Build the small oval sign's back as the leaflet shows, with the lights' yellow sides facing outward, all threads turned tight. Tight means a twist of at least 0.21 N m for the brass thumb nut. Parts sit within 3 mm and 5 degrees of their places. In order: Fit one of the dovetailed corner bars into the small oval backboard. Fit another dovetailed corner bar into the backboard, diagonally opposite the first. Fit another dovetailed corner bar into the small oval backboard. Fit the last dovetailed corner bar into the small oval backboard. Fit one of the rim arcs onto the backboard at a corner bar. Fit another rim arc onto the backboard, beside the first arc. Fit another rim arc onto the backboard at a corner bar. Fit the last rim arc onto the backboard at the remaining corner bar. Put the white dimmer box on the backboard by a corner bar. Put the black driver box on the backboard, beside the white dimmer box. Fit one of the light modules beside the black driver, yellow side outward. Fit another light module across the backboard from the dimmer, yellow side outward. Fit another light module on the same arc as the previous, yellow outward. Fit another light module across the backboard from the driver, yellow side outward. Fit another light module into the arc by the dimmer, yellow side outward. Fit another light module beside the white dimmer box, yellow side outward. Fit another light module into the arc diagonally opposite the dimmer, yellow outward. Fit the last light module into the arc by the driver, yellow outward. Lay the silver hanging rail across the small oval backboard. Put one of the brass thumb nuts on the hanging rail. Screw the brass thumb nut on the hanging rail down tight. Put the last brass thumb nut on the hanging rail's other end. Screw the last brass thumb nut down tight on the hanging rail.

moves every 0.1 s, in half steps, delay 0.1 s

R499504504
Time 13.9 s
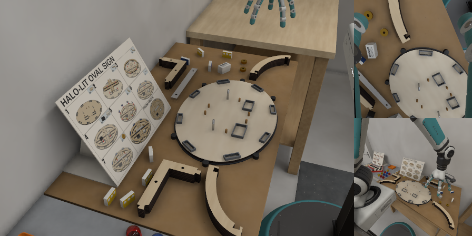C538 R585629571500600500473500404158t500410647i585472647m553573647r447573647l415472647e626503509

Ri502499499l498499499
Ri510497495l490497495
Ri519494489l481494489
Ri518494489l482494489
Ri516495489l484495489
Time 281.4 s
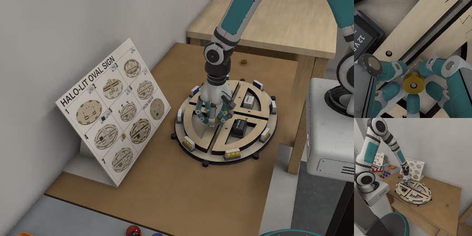C538 R530686487500600500406500534035t500474646i524492646m515520647r486521646l475492646e571534462

R503498500500394500500
R502498501500394500500
R502498501500396500500
R503498500500396500500
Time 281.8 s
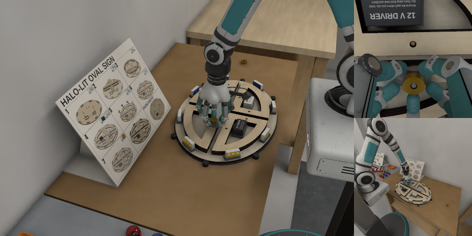C538 R530686487500600500409500458035t500474646i524492646m515520647r486521646l475492646e571534462

R503500500500396500500
R501500498500396500500
R501498498500396500500
R503498500500396500500
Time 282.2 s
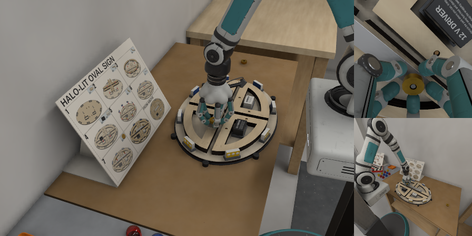C538 R530686487500600500465500406035t500474646i524492646m515520647r486521646l475492646e571534462

R503498500500394500500
R503498500500394500500
R502498501500396500500
R502498501500396500500
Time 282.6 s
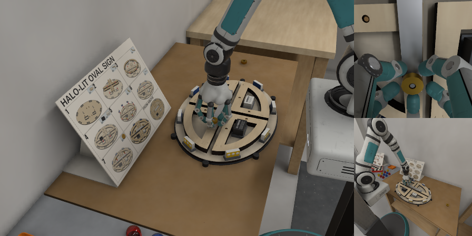C538 R530686487500600500541500409035t500474646i524492646m515520647r486521646l475492646e571534462

R503498500499422502500
R503498500499464502500
hold
hold
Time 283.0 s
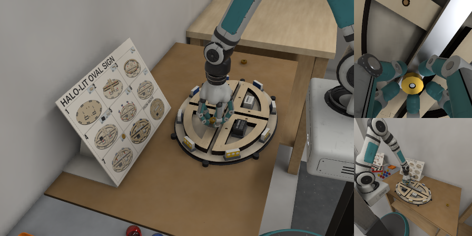C538 R530686487500600500570500429035t500474646i524492646m515520647r486521646l475492646e571534462

Rt500502500i499501500m499499500r500499500l501501500
R503500500500502500500t500505500i496502500m497496500r502497500l504501500
hold
R503498500500504500500t500505500i495501500m497496500r502497500l504501500
R503498500500516500500t500505500i495501500m497496500r502497500l504502500
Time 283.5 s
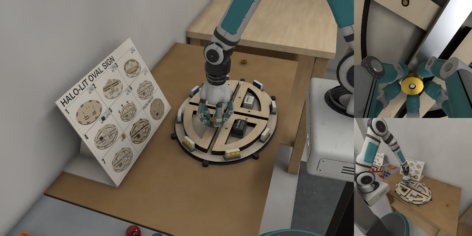C538 R530686487500600500570500428027t500479646i521493647m513517647r487518646l478493646e571534462

R503498500500534500500t500505500i495501500m497496500r502497500l504502500
R503498500500566500500t500499500i500501500m497496500r499500500l505502500
R503500500500592500500t500503498i496502498m497497498r502497498l504500498
R503500500500604500500t500507496i492504495m495493495r505492496l508501495
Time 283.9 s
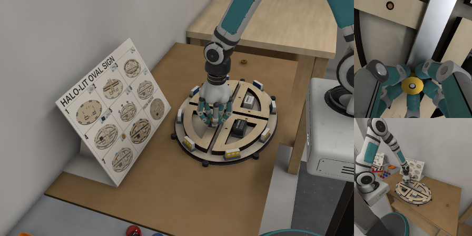C538 R530686487500600500539500408024t500480647i519493647m511515648r487518647l480494648e571534462

R502500501500606500500t500510495i487505493m492490492r508489494l512503493
R502498501500606500500i488505493r507490494
R502498501500606500500l512502494
R502498501500608500500r506490494
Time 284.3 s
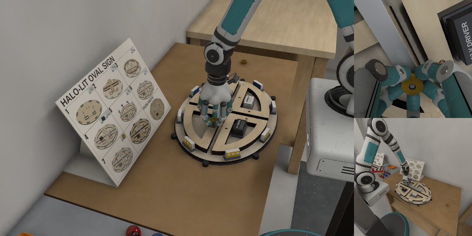C538 R530686487500600500463500407022t500482646i517494646m511514646r488517646l481495646e571534462

R502498501500608500500i489505494
R502498501500606500500
R502498501500606500500
R502498501500606500500
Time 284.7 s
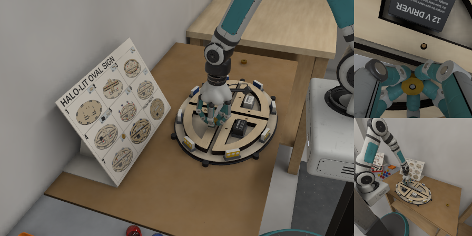C538 R530686487500600500408500462022t500482646i517494646m511515646r488517646l481495646e571534462

R503498503500606500500
R503498503500606500500
R503498503500606500500
R503498503500608500500
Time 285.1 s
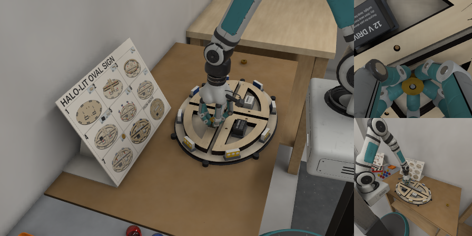C538 R530686487500600500408500539022t500482646i517494646m511515646r488517646l481495646e571534462

R503498503500608500500m491490493l511500494
R503498503500606500500
R504498501500606500500
R504498501500606500500
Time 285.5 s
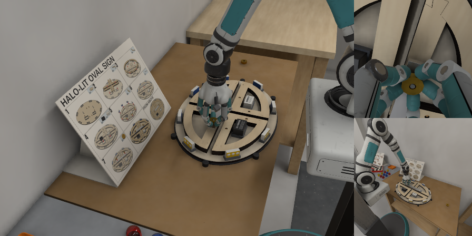C538 R530686487500600500463500593022t500482646i517494646m511515646r488516646l481494646e571534462

R504498501500606500500
R504498501500608500500
R504498501500608500500
R506498500500606500500
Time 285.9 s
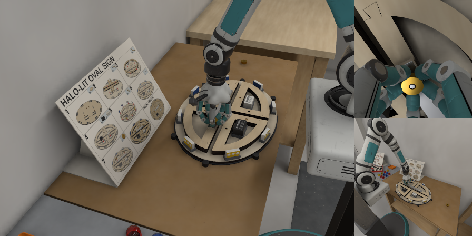C538 R530686487500600500541500591021t500482646i517494646m511514646r488516646l481494646e571534462

R506498500500606500500
R506498500500606500500
R506498500500606500500
R504498498500608500500
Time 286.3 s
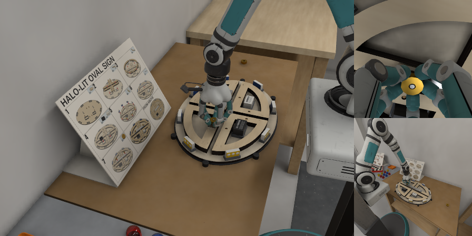C538 R530686487500600500593500535021t500481646i517494646m510514646r488516646l481494646e571534462

R504498498500608500500
R503498500500586500500
R503498500500544500500
hold
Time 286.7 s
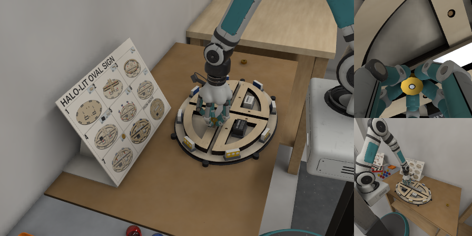C538 R530686487500600500595500469021t500481646i517494646m510514646r488516646l481494646e571534462

R503498500500502500500
hold
Ri490506494m493491494l512502495
Rt500505498i494504497m496495497r504495497l507501497
Rt500501500i499500500m500499500r500499500l501500500
R501498498500496500500t500499500i500499500m500501500r500501500l499500500
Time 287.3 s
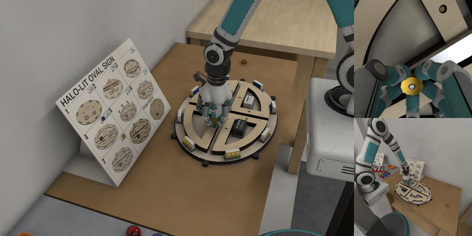C538 R530686487500600500594500467023t500481647i518494647m511515646r488516646l480493646e571534462

R501498498500490500500i501500500m500501500r500501500
R503498500500470500500t500499499i501500499m500501499r500501499l499500499
R503498500500434500500m501501499r499501499
R501498498500406500500t500496500i504499500m503503500r497503500l496499500
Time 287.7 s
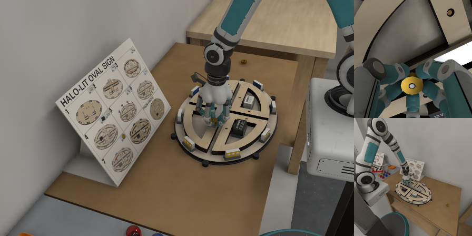C538 R530686487500600500600500492026t500478647i519493646m511516646r487518646l479493646e571534462

R501500498500396500500t500496499r498502500
R502500501500394500500t500497500i503499500m502502500
R502498501500394500500i502499500m501502500l499500500
R502498501500394500500m501502500r500501501
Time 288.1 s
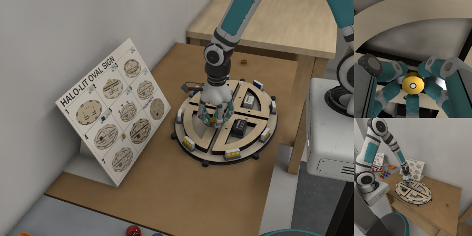C538 R530686487500600501576499565033t500475646i523492646m514519646r485519646l476492646e571534462

R503498500498396499500
R503498500498396499500i501500500
R502498501499394502500
R503498500499394502500
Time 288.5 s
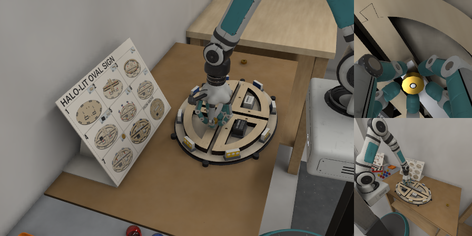C538 R530686487500600500508500600034t500475646i524492647m515521647r485521647l476492646e571534462

R503498500500396500500
R501500498500394500500
R500500500500394500500
R502498501500396500500
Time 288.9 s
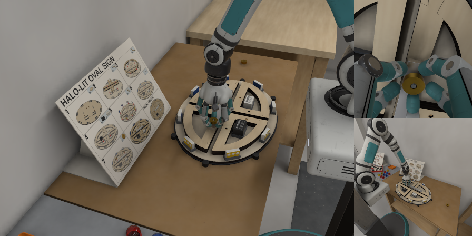C538 R530686487500600500435500576034t500475646i524492647m515521647r485521647l476492646e571534462

R503498500500396500500
R503498500500394500500
R503498500500394500500
R502498501500394500500
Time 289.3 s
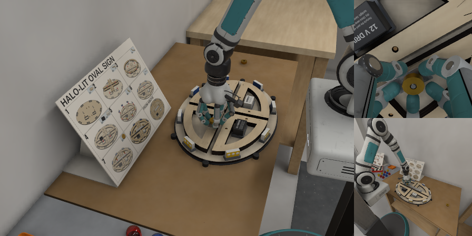C538 R530686487500600500400500508034t500475646i524492647m515521647r485521647l476492646e571534462

R503498500500394500500
R503498500500396500500
R503498500500396500500
R502500501500394500500
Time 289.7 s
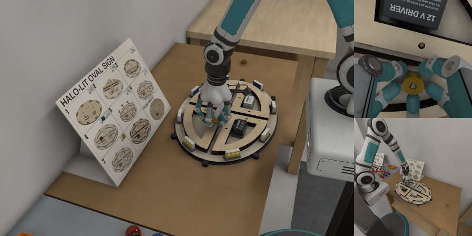C538 R530686487500600500424500435034t500475646i524492647m515521647r485521647l476492646e571534462

R502500501500394500500
R503498500500394500500
R503498500500394500500
R503498500500396500500
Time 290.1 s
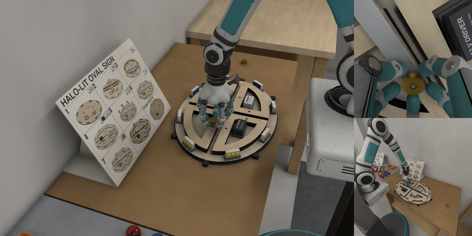C538 R530686487500600500493500400034t500475646i524492647m515521647r485521647l476492646e571534462

R501498498499396502500
R501498498499394502500
R503498500500402500500
R503498500500438500500
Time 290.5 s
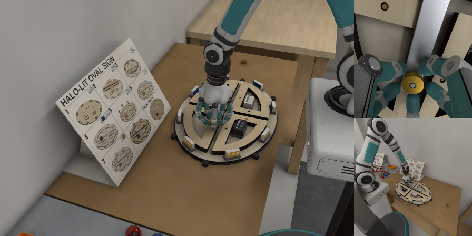C538 R530686487500600500564500423034t500475646i524492647m515521647r485520647l476492646e571534462

hold
hold
hold
Rt500503500i497501500m498497500r502497500l502501500
Rt500505500i496502500m497496500r503496500l504501500
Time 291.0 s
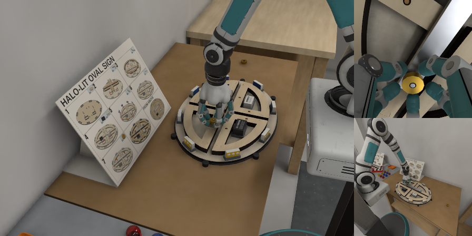C538 R530686487500600500571499429033t500475646i524492647m514520647r485520647l476493646e571534462

Ri495502500r503496500
R502500501502504501500t500505500i495502500m497496500r503496500l504501500
R502500501500516500500t500499500i495501500m497496500r503496500l504501500
R503498500500534500500t500499500i495502500m500499500r503496500
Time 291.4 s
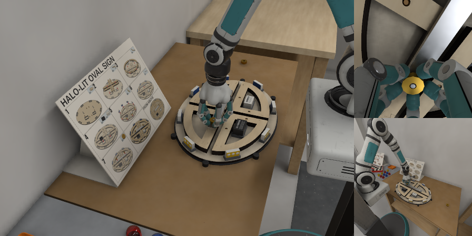C538 R530686487500600500567500426025t500479647i519494647m512517647r488516647l480494646e571534462

R503500500500566500500i500500499r500500499l504501500
R503500500500592500500t500505498i495502497m497495497r503495497l504501498
R502500501500604500500t500508497i491504495m494491495r506491495l508502496
R503500500500606500500t500511496i487506493m491488493r508488493l512503493
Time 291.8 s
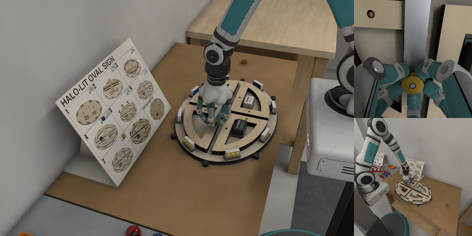C538 R530686487500600500512500401023t500480646i518493647m511515647r490516647l481495647e571534462

R503498500500606500500t500509496m492489493r507488493
R503498500500606500500
R502498501500608500500m493490494
R502498501500608500500
